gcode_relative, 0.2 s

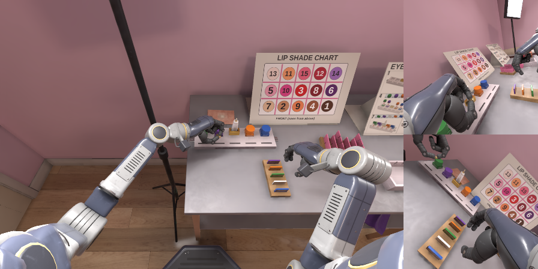R 404 -309 97, -1 0 -100, 98 19 -1, 43, tips 14 18 124, 23 76 125, 7 76 126, -10 40 66, -21 39 60. L 521 -67 105, 1 -66 -75, -66 56 -50, 0, tips 18 -37 106, 19 -55 108, 7 -44 64, -10 -42 58, -22 -41 52. Base. Head 0 53. Camera 107 0 662, 60 0 -80, 0 -100 0

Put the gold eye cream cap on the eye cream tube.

T1 G91 G1 X0.0 Y0.0 Z0.0 A0.0 B0.0 C0.0 S43.1
T2 G91 G1 X7.2 Y-6.2 Z7.0 A-5.5 B4.6 C4.2 S0.3
